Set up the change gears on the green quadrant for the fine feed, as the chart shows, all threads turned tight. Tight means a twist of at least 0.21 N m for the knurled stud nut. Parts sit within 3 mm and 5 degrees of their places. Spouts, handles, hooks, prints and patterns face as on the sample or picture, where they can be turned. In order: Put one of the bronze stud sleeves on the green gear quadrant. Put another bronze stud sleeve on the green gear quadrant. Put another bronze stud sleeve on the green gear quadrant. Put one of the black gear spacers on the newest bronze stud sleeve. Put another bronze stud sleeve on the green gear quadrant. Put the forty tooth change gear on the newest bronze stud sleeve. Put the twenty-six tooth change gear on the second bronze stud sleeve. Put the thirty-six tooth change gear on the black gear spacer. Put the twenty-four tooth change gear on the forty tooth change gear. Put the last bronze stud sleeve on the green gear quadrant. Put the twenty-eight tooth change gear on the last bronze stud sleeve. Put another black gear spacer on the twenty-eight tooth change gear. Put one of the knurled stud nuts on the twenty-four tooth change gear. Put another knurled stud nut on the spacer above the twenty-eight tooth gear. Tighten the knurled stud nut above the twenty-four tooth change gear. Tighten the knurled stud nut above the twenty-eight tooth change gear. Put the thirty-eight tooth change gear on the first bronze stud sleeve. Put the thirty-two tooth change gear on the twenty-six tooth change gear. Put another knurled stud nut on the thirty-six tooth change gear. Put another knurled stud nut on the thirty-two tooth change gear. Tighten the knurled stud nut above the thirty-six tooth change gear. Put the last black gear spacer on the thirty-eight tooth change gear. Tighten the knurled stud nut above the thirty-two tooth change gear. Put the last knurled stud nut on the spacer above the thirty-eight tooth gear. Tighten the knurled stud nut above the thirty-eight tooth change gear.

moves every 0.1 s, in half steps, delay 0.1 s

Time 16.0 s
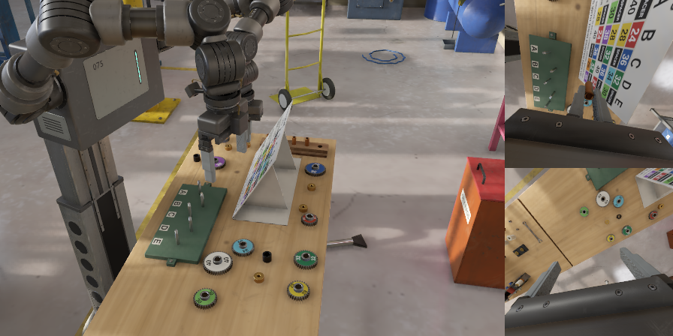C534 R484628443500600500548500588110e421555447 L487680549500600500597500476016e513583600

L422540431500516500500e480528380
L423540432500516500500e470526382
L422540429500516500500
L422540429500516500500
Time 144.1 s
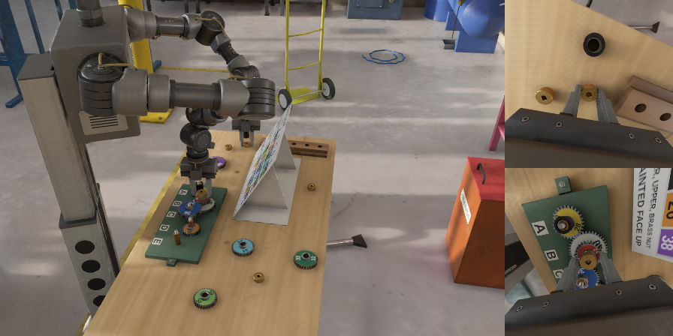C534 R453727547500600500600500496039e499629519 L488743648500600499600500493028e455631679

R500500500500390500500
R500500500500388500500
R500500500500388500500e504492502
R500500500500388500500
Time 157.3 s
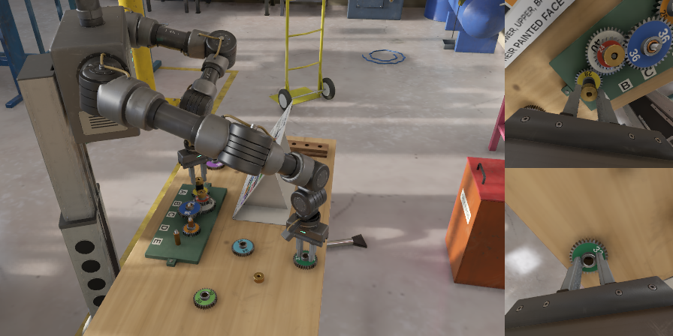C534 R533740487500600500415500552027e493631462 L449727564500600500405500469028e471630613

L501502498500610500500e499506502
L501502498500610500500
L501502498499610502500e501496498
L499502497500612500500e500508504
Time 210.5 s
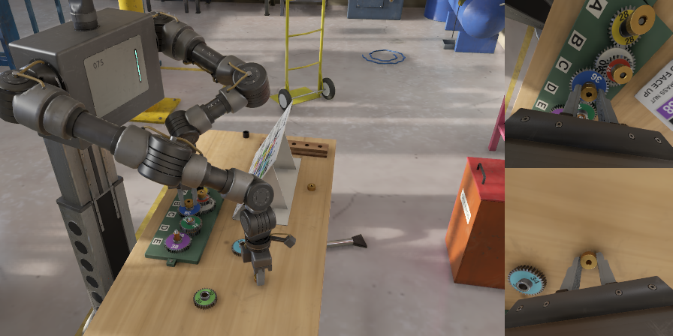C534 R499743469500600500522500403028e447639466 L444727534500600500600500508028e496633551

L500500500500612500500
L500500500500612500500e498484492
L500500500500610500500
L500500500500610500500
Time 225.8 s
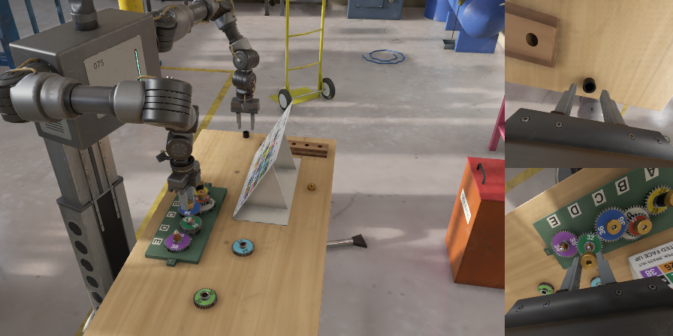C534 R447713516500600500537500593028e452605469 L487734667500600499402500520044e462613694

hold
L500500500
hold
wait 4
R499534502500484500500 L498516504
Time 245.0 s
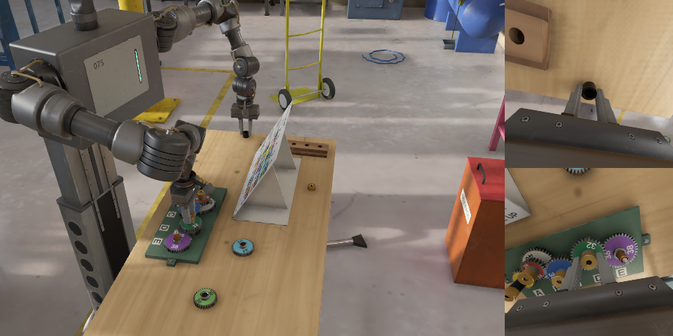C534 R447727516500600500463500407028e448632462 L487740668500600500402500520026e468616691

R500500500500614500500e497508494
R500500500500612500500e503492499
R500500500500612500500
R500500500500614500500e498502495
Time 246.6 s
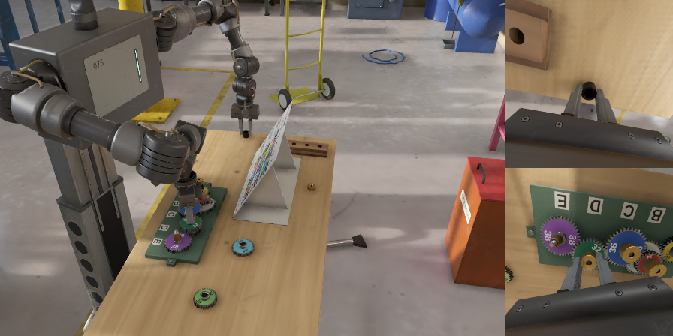C534 R446727516500600500483500599027e447634461 L487740668500600500402500520026e468616691

hold
hold
R498500499500476500500
R499500497500434500500
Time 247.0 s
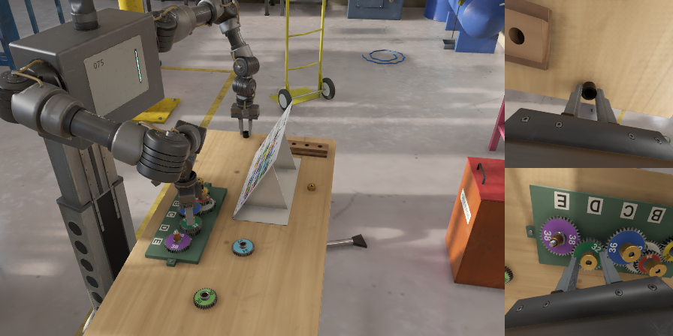C534 R447727517500600500481500598039e447634461 L487740668500600500402500520026e468616691

R501500498500406500500e508478506
R500500500500398500500
R500500500500394500500
R500500500500394500500
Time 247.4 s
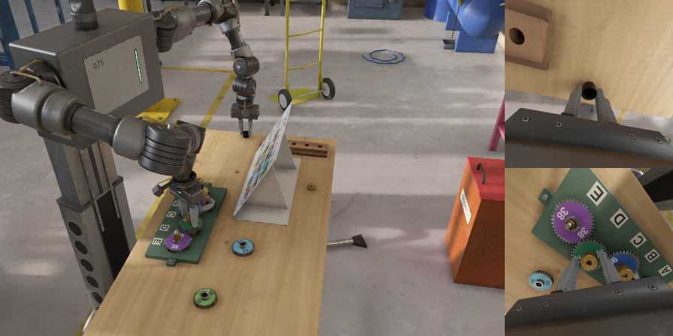C534 R446727516500600500423500564039e449630463 L487740668500600500402500520026e468616691

R500498500500394500500e509476509
R500498500500396500500
R500500500500420500500
R499500502500460500500
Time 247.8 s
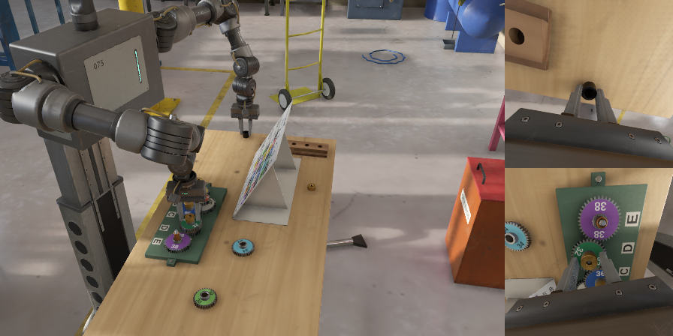C534 R447727516500600500400500493039e450626465 L487740668500600500402500520026e467616691

R500500500
hold
hold
R500500500500500500461
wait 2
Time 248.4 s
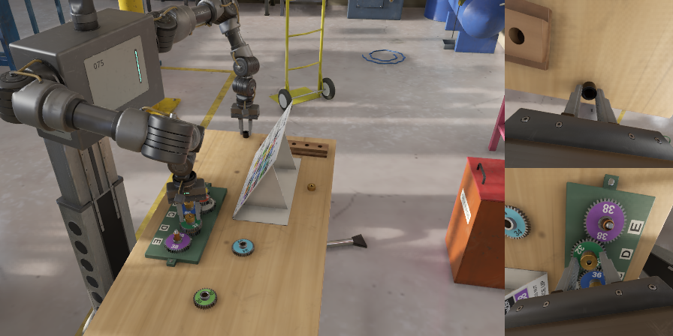C534 R447727517500600500402500482039e451625465 L487740668500600500402500520026e467616691

hold
hold
hold
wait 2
R501500498500546500500e498504492
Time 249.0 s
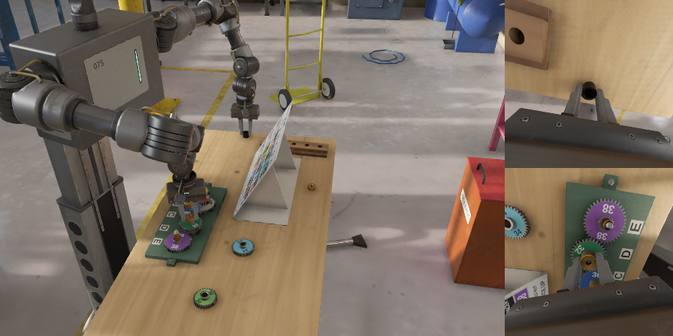C534 R447727517500600500402500483027e450625465 L487740668500600500402500520026e467616691

R500500500500592500500
R500500500500612500500
R500500500500612500500e493518487
R500500500500612500500
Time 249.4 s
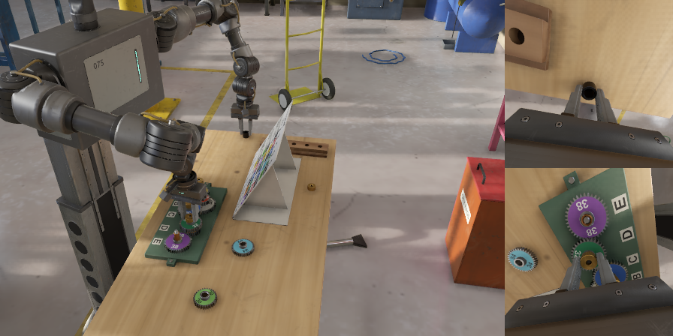C534 R447727516500600500415500553028e449629463 L487740668500600500402500520026e468616691

R500500500500606500500
R500500500500568500500
R498500499500526500500
hold
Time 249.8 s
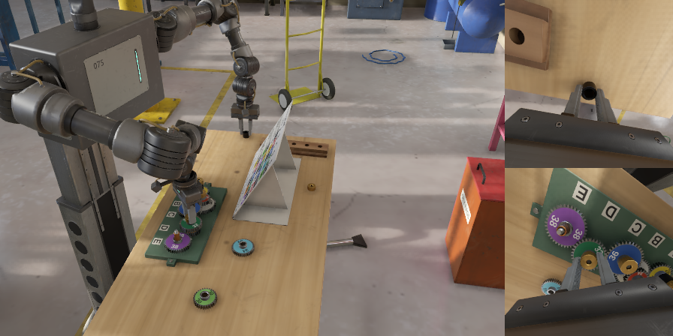C534 R447727517500600500451500587029e448632462 L487740668500600500402500520026e468616691

hold
R498500499500502500513
hold
hold
hold
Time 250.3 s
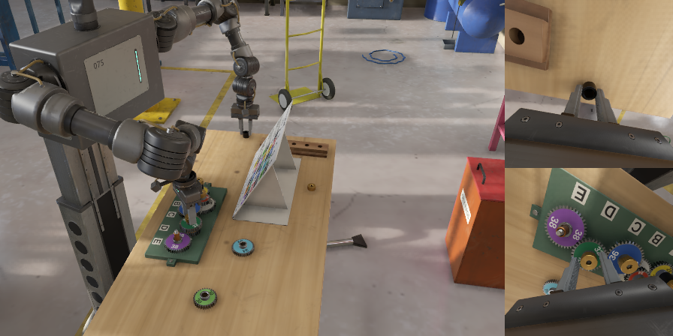C534 R446727516500600500452500587042e448632462 L487740668500600500402500520026e468616691

hold
hold
R503476499e505476496 L498484483
R508452493e506456492 L493470462500498500500
R526442477e502444479 L487468436501496498500
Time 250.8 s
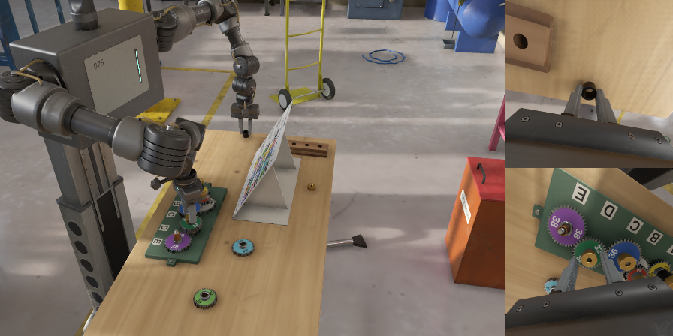C534 R447722516500600500452500588041e449628461 L486737664500600500402500519026e467615691

R547444459e494442460 L484472412500496500500
R563444445e488442455 L483474396500496500500
R572448439e483446452 L484476394500496500500
R576448434e483446459 L481478392500496500500
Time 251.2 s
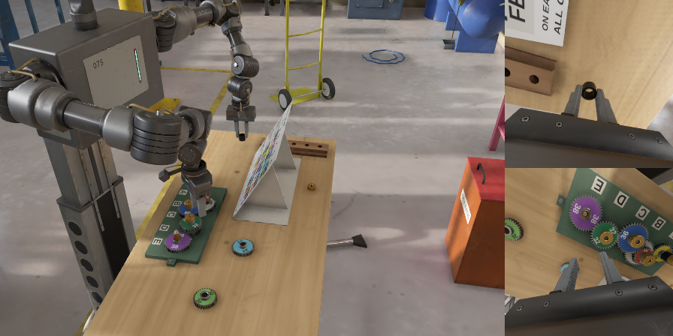C534 R458711507500600500452500588041e447618455 L483732646501600500401500516026e471617689

R574448438e485450469 L481480397500494500500
R573444440e486452475 L480480394499494502500e574540433
R573444440e489454483 L479482396499494502500e578542417
R571448443e493458492 L479482396500492500500e587538397
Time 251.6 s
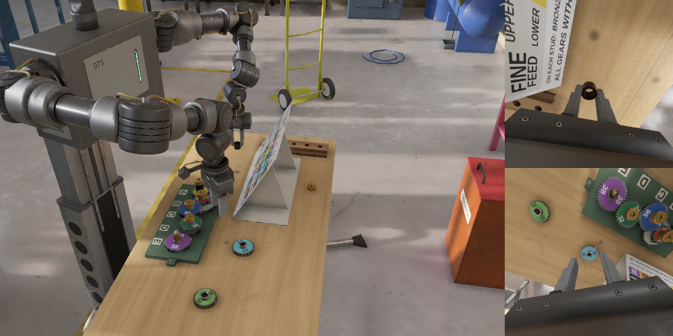C534 R476698492500600500452500588041e444605447 L478728621500600500401500512026e490626673

R567454447e496452503 L483480393500492500500
R555468457e501456512 L480480394502492501500
R539480469e502470513 L478480393500492500500
R517492484 L477480395500492500500
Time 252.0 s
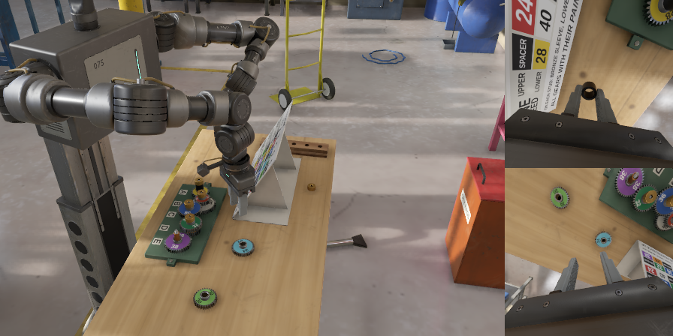C534 R487691483500600500452500588041e443598448 L474724600500600500400500507026e504630651

R503498495 L476480396500492500500e550488327
L473478397500492500500e534476323
R498500499 L472476396500492500500e517464325
L463478400500494500500e501462330
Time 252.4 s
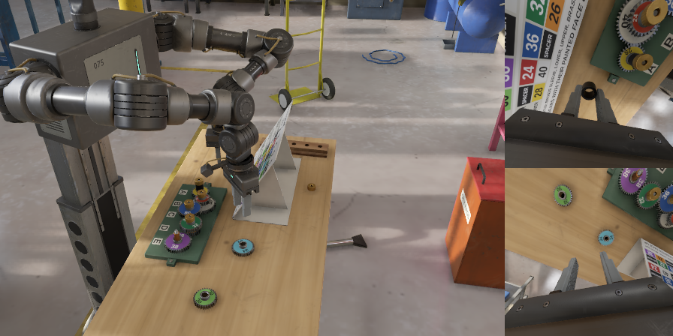C534 R489691482500600500452500588041e444596449 L469719575500600500400500501026e516627605

L456478404500494500500e483468341
L451478405500492500500e472478358
L450480403499492502500e462480375
L453486402499494502500
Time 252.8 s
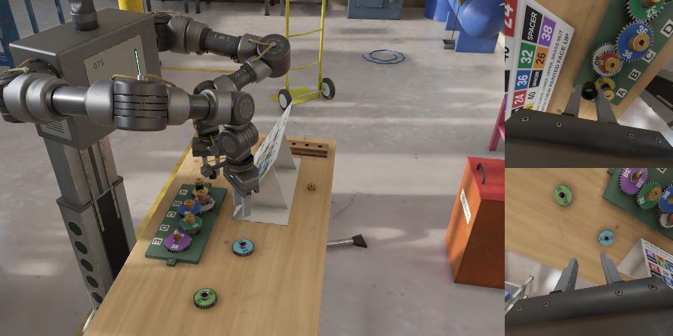C534 R489690482500600500452500588041e444596449 L460715557500600500400500496026e513622580

L457486402500494500500e454470396
L458486400500494500500e447460399
L459488399500494500500e445468412
L461488400499494502500e448480429
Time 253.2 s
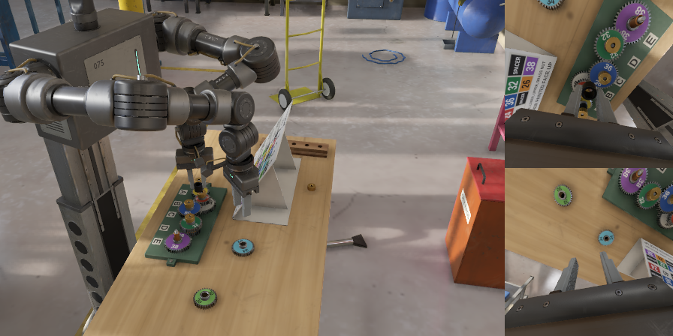C534 R489691482500600500452500588041e444596449 L451712535500600501400500492026e503616556

L463488400497494501500e451488439
L464490406498496499500
L468492415498496499500
L473496429
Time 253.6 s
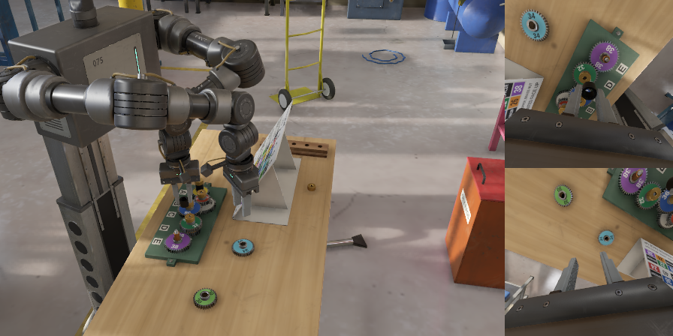C534 R489690482500600500452500588041e444596449 L443710514500600500401500488026e491613542

L478496443500498500500
L483500459
L489504474
L496506486
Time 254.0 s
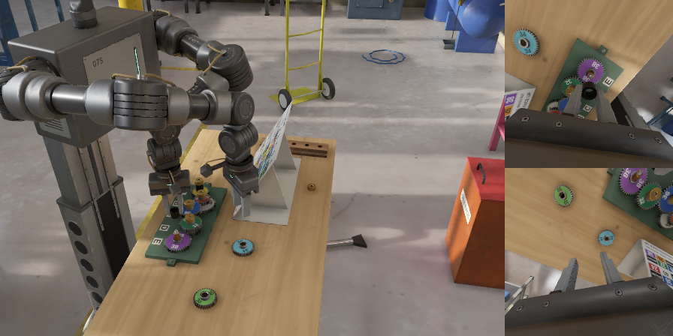C534 R488690482500600500452500588041e444596449 L438710503500600501401500486026e483613534

L499508497e500518500
hold
L501502503
hold
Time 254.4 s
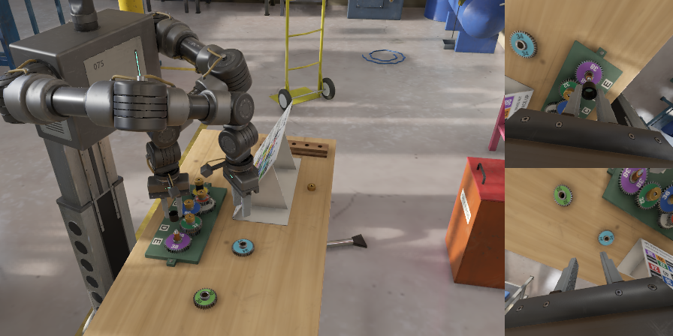C534 R489690482500600500452500588041e444597449 L438711502500600500401500486026e482616534

hold
hold
L500500500
L500504500
L499524502
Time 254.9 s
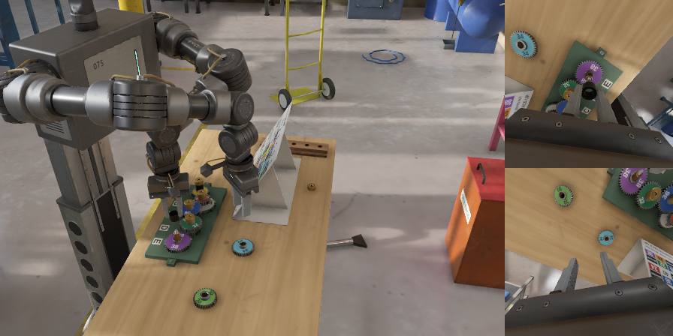C534 R489690482500600500452500588041e444596449 L438711502500600500401500486026e482616534

L497544505
L498552504
L499552502
L500544500
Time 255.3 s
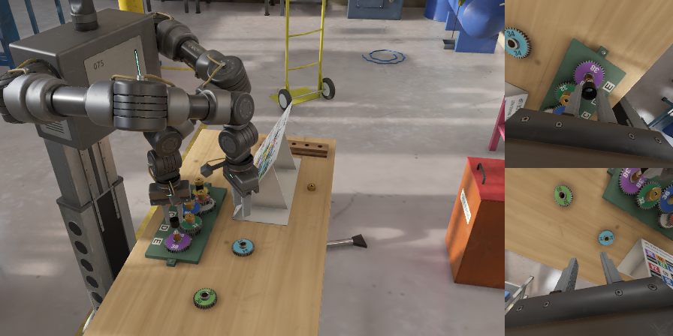C534 R489690482500600500452500588041e444596449 L438719503500600501401500487026e481622534

L500532500
L500528500e501534510
L500528500e501542512
L499522502e500532509
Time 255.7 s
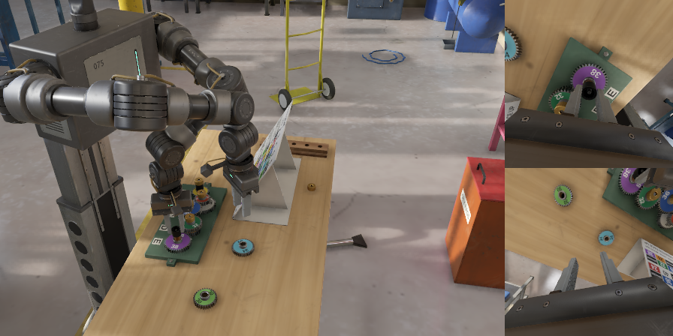C534 R489690482500600500452500588041e444596449 L438727502500600500401500487026e480629534

L500514500498498499500
L500506500
L500502500500500500500
hold
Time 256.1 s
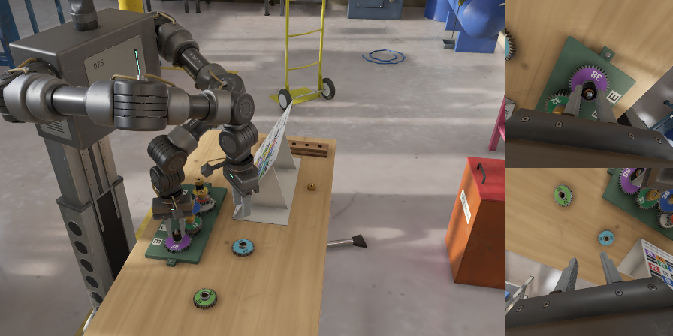C534 R489690482500600500452500588041e444596449 L438731503500600500401500486026e480634536

hold
L500502500500500500513
hold
hold
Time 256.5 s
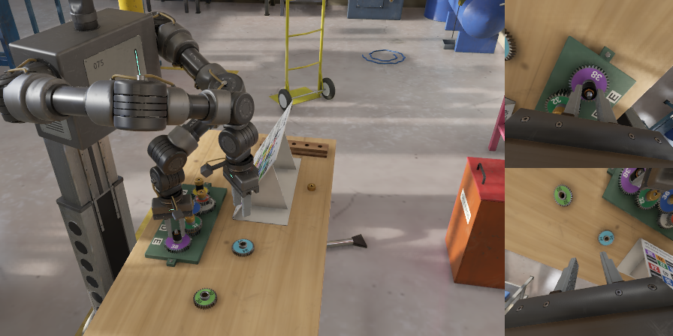C534 R489690482500600500452500588041e444596449 L438731503500600500401500486026e480634536

hold
hold
hold
L500470500500500500506
L502440505
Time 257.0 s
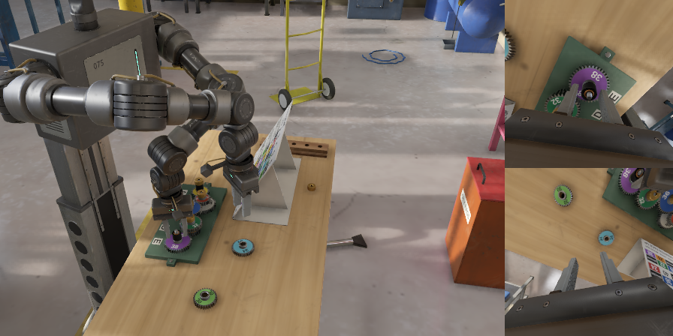C534 R489690482500600500452500588041e444596449 L438730503500600500401500486044e480634536

L509428525500496500500
L521430545500492500500
L538432564500490500500e553428537
L550436577500488500500e557416546
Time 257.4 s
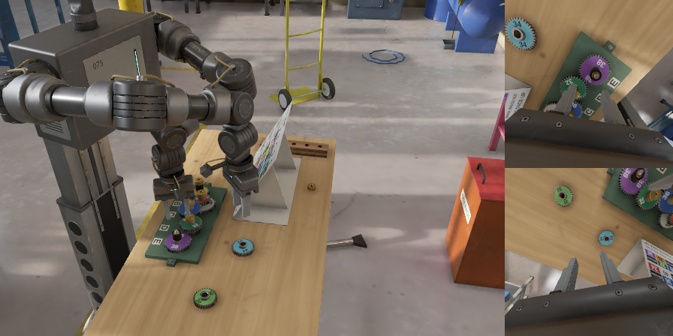C534 R488690482500600500452500588041e444596449 L441715509500600499402500482045e486625538

Re499504497 L557438580502486501500e557414558
L561442576502486501500e554418568
L569440566502486501500e553422579
L573442562502484501500e553438592
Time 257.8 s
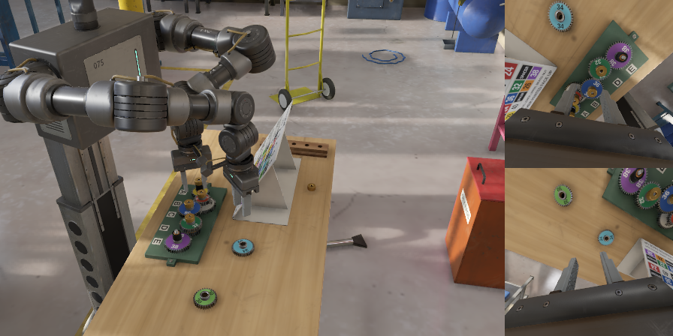C534 R489690482500600500452500588041e444597449 L454702526500600499404500472045e499606550

L580442554502484501500
L584442547502484501500
L590442539500482500500
L593444534500482500500
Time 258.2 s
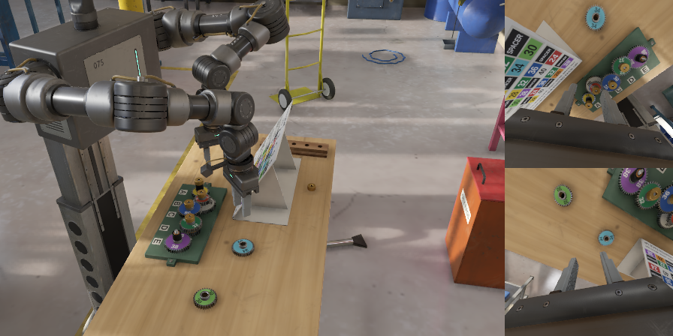C534 R489690482500600500452500588041e444597449 L471689537500600500408500461045e509593572

L594446528501482498500
L596448524501482498500
L600452522502482501500
L601460523502482501500e499474561
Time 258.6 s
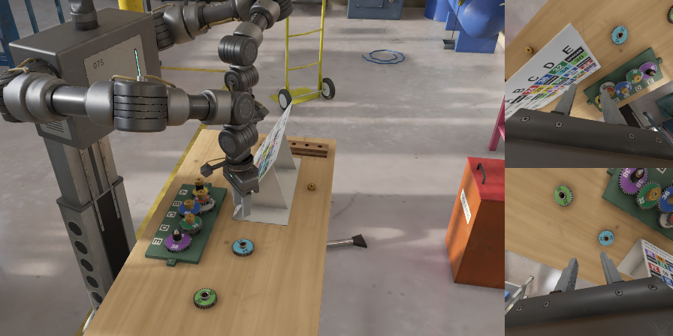C534 R489690482500600500452500588041e444597449 L492677543500600500414500449045e513585593

L606468523500482500500e498480551
L606478523501484498500
L606494527501484498500
L606512532501482498500
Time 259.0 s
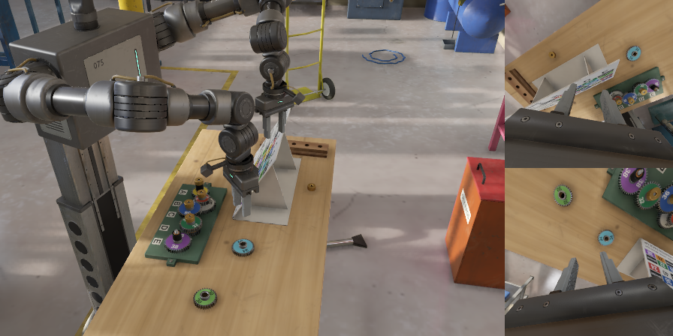C534 R489690482500600500452500588041e444597449 L515671548500600500422500438045e513581604

L594538537500482500500
L581560539499484497500
L568580543499484497500
L552592544501486498500
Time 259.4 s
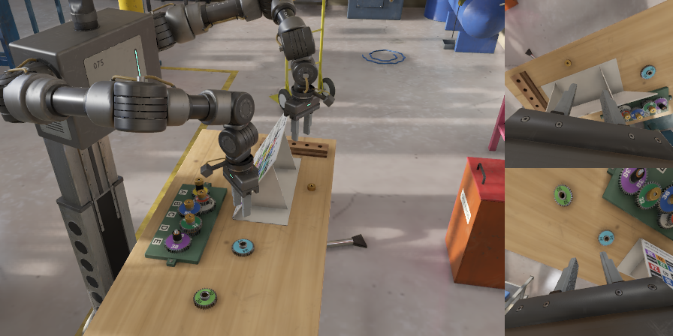C534 R489690482500600500452500588041e444597449 L536683557499600500431499427045e515591610

L536598542501486498500
L528604540499486497500
L523606537498486499500
L520604535500486500500
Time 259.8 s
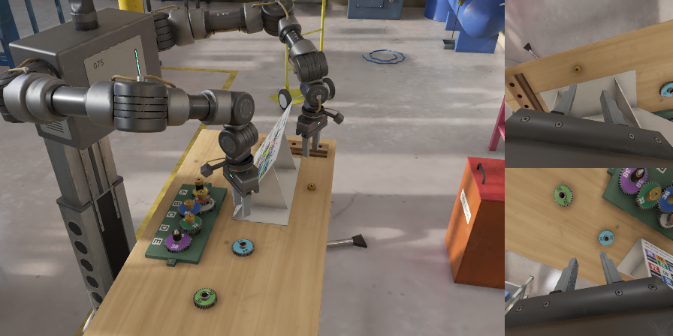C534 R489690482500600500452500588041e444597449 L543702565500600500438500421045e517601612

L514604533501488498500
R500500500 L509600530499490497500
L506586523498492499500
L503570515500494500500
